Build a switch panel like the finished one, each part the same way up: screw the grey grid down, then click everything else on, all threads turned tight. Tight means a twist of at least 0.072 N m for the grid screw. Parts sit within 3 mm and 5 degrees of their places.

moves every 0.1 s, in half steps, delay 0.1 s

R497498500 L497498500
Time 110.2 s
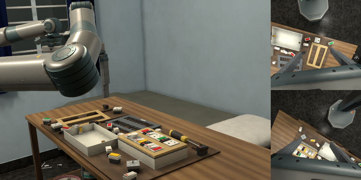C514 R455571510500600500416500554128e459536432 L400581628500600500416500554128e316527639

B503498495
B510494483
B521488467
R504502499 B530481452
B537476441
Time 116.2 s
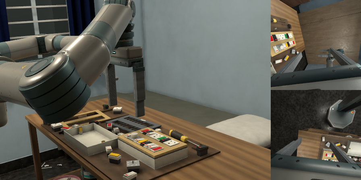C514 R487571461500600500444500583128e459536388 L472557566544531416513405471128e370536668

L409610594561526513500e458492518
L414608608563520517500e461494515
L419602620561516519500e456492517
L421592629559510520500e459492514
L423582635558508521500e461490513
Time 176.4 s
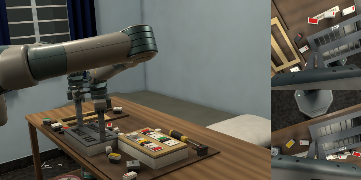C514 R457629555500600499506500600008e497528488 L426629602500600500512500401008e373545667

R498500501502650499500e503514497 L500498497499652498500e504482499
R498500501500652500500 L500498497500652500500
R498500501501652502500 L499498496500650500500
R497500503503652500500e503514495 L499498496500650500500
R497500503503650500500 L499498496498650501500
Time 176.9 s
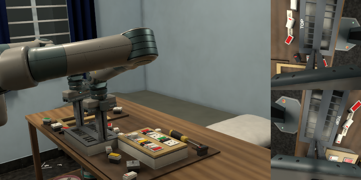C514 R457629555500600499590500543008e498531487 L426629602500600500419500441008e374542666

R497498503502650499500 L499498496498652501500e504484499
R497498503502650499500 L500498497497652500500
R498498501503650500500e500516497 L500498497499652498500
R497498500503652500500 L500498497499650498500e505486496
R497498500503652500500e500514497 L497498497499650498500
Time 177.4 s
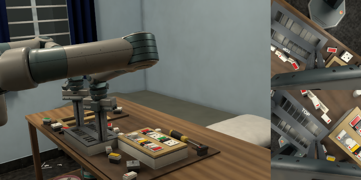C514 R457629555500600500582499442008e498533487 L426629602500600500410500543008e375539666

R497498500501652502500 L497498497500650500500
R497498500500650500500e502514499 L499496498500650500500
R497498500500648500500 L499498498500648500500
R497498500500634500500e503512497 L499496498500634500500e505490496
R499498498500612500500 L499496498499612498500
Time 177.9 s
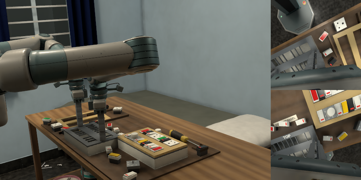C514 R457629555500600500490500401008e499536486 L426629602500600500492500600008e375536666

R499498498502574499500 L499496498499574498500
R499500498502540499508 L499498498500540500510
L497498500502516499508
hold
R499498498
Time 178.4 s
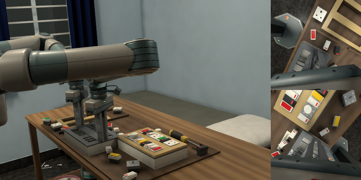C514 R457629555500600500450501413016e499537485 L426629602500600500534500594016e376535665

hold
hold
L499498498
L499498498500494500500
L499498498500468500500
L499498498500436500500e502506499
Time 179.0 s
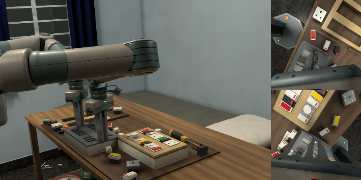C514 R457629555500600500450501413016e499537485 L426629602500600500532500595016e375535665

L499498498500400500500
L499498498500372500500e500510500
L499498498500356500500
L499498498500350500500
L499500498500348500500e498516501
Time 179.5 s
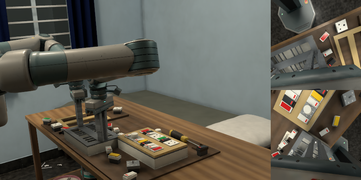C514 R457629555500600500450501413016e499537485 L426629602500600500447500585016e375538666

L497500500500346500500
L497498500500346500500
L499498498500346500500e497514503
L499498498500346500500
L499500498500346500500
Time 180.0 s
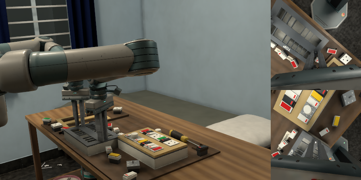C514 R457629555500600500450501413016e499537485 L426629602500600500400500493016e374541666

L499500498500346500500e497514503
L499498498500348500500
L499498498500348500500
L499498498500346500500
L499498498500346500500e497520500
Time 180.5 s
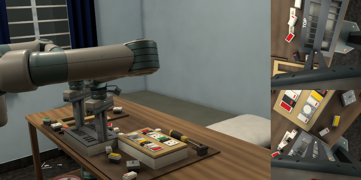C514 R457629555500600500450501413016e499537485 L426629602500600500459500409016e374544667

L498498501500346500500
L500498500500346500500e499516498
L499500498500346500500
L499498498501346502500
L497498500501346502500e499518498
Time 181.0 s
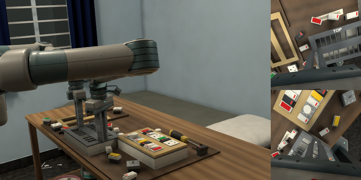C514 R457629555500600500450501413016e499537485 L426629602500600499562500421016e373548667

L499498498500346500500
L497500500500350500500e496514501
L499500498500364500500
L499498498501386502500
L499498498501424502500
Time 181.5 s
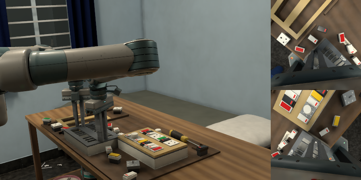C514 R457629555500600500450501413016e499537485 L426629602500600499600500509016e372551667

L499498498500460500491
hold
hold
hold
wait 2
L499498498500530500500
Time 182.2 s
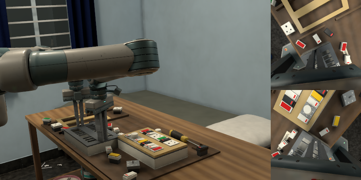C514 R457629555500600500450501413016e499537485 L426629602500600499596500527008e372552667

L499498498500562500500
L499498498502600499500e506488498
L499498498502624499500
L499498498502640499500e506476500
L499498498500648500500
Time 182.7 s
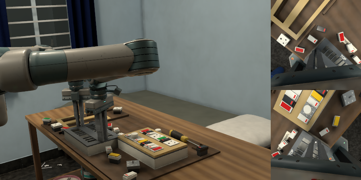C514 R457629555500600500450501413016e499537485 L426629602500600500596500472008e372549667

L499498498500650500500
L499498498500650500500e503482500
L499498498500650500500
L499498498500650500500
L497498500500650500500e503482500
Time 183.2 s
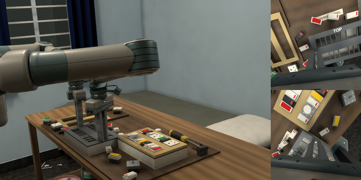C514 R457629555500600500450501413016e499537485 L426629602500600500523500403008e373546667

L497498500499650498500
L497498500499650498500
L497498500500650500500e503482500
L499498498500650500500
L499498498500650500500
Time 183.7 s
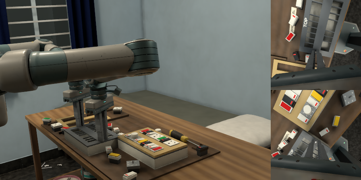C514 R457629555500600500450501413016e499537485 L426629602500600500426500432008e374542666

L499498498500650500500e504488499
L499498498500650500500
L499498498500652500500e504482499
L499498498499652498500
L499498498499652498500
